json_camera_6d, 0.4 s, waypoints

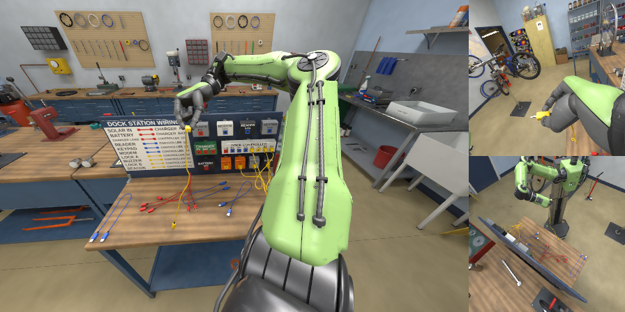R -129 -85 433, 3 97 -23, -100 3 -2, 0, tips 12 37 123, 18 59 125, 6 45 63, -10 44 56. Base. Head -60 36. Camera 713, 0 -81 -58
{"arm": {"position": [-0.129, -0.085, 0.433], "rotation": [0.011, -0.227, -0.974, -0.999, 0.031, -0.019], "gripper": 0.000, "thumb": [0.012, 0.037, 0.123], "index": [0.018, 0.059, 0.125], "middle": [0.006, 0.045, 0.063], "ring": [-0.010, 0.044, 0.056]}, "base": [0.000, 0.000, 0.000], "head": [-1.044, 0.620]}

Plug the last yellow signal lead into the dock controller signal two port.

{"arm": {"position": [-0.114, -0.054, 0.484], "rotation": [-0.048, -0.364, -0.930, -0.999, 0.028, 0.041], "gripper": 0.000, "thumb": [0.019, 0.056, 0.116], "index": [0.019, 0.040, 0.117], "middle": [0.006, 0.045, 0.063], "ring": [-0.010, 0.044, 0.056]}, "base": [0.000, 0.000, 0.000], "head": [-1.043, 0.620]}
